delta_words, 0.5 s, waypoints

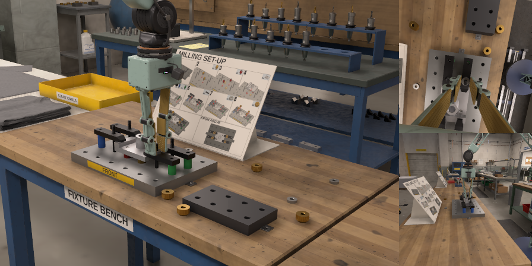R -111 489 1360, 0 100 0, -67 0 -74, 28. Camera 1436, 0 32 95, 100 -1 0

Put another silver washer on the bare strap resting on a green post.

R right 2 up 14 cw 1 open 15
